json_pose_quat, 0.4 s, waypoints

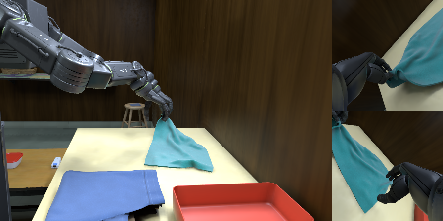R 563 -108 173, 0 0 -100, 99 16 0, 50, tips 12 8 104, 18 70 105, 4 71 105, -10 71 102, -23 73 92. L 657 208 111, 5 -1 -100, -98 17 -5, 0, tips 14 -39 102, 18 -51 106, 2 -47 104, -10 -43 102, -23 -45 92. Base. Camera 419 -1160 454, 17 96 -23, 99 -16 4
{"right": {"position": [0.563, -0.108, 0.173], "rotation": [0.001, 0.649, 0.760, 0.001], "gripper": 0.050, "thumb": [0.012, 0.008, 0.104], "index": [0.018, 0.070, 0.105], "middle": [0.004, 0.071, 0.105], "ring": [-0.010, 0.071, 0.102], "little": [-0.023, 0.073, 0.092]}, "left": {"position": [0.657, 0.208, 0.111], "rotation": [0.017, -0.644, 0.764, -0.019], "gripper": 0.000, "thumb": [0.014, -0.039, 0.102], "index": [0.018, -0.051, 0.106], "middle": [0.002, -0.047, 0.104], "ring": [-0.010, -0.043, 0.102], "little": [-0.023, -0.045, 0.092]}, "base": [0.000, 0.000, 0.000]}

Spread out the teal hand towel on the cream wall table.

{"right": {"position": [0.563, -0.129, 0.101], "rotation": [0.007, 0.571, 0.821, 0.009], "gripper": 0.048, "thumb": [0.012, 0.009, 0.104], "middle": [0.004, 0.070, 0.105], "little": [-0.023, 0.072, 0.092]}, "left": {"position": [0.657, 0.207, 0.112], "thumb": [0.018, -0.070, 0.081], "index": [0.016, -0.027, 0.094], "middle": [0.004, -0.038, 0.100], "ring": [-0.010, -0.044, 0.102]}}
